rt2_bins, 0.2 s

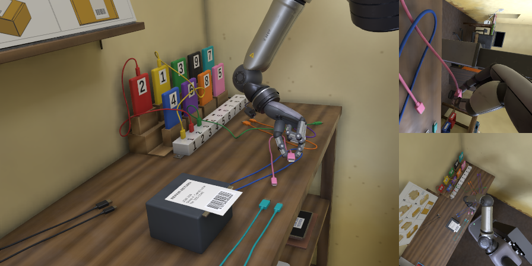R -4 -362 65, 52 41 -75, -62 79 0, 4, tips 12 28 104, 13 52 106, 6 37 54, -8 36 48. Base. Camera 599 66 419, -59 -72 -38, -75 66 -8

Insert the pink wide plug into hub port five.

0 105 117 139 114 145 145 255 128 130 127 129 126 127 128 128 128 128 128 128 128 128 128
